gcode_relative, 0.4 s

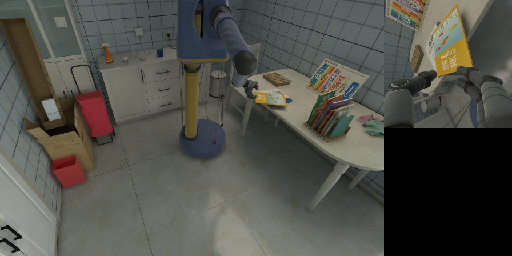R 412 -261 876, 60 49 -64, -30 -60 -74, 43, tips 0 -37 177, 15 28 178, -15 29 178. Base. Camera -89 -1807 1754, -2 77 -64, 100 3 1

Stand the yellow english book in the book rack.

G91 G1 X-4.8 Y0.6 Z-16.0 A7.1 B-4.8 C-4.5 S34.4
M100 (thumb) 0.0 3.2 -0.2
M100 (index) 0.0 0.3 -0.1
M100 (middle) 0.0 0.5 -0.1
